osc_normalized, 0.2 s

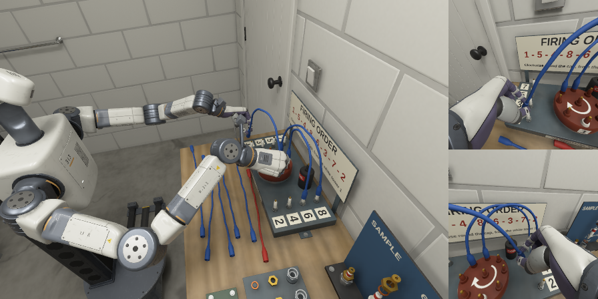R 799 -218 1012, 45 36 -82, 79 -58 18, 1, tips 15 36 124, 16 59 124, 6 45 63, -10 43 56, -22 42 50. L 771 33 975, 31 -43 -85, -89 -43 -11, 1, tips 15 -36 124, 16 -59 125, 7 -45 63, -10 -42 56, -22 -42 51. Base. Camera 546 -713 1580, 11 74 -67, 97 -24 -10

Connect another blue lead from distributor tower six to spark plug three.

[0.155, 0.152, 0.015, 0.190, -0.009, -0.060, 1.00, 0.000, 0.000, 0.000, 0.000, 0.000, 0.000, 0.000, 0.000, 0.000, 0.000, 0.000, 0.000, 0.000, 0.000, 0.000, 0.140, -0.014, 0.010, -0.194, -0.030, 0.113, 0.99, 0.000, 0.000, 0.000, 0.000, 0.000, 0.000, 0.000, 0.000, 0.000, 0.000, 0.000, 0.000, 0.000, 0.000, 0.000, 0.000, 0.000, 0.000]
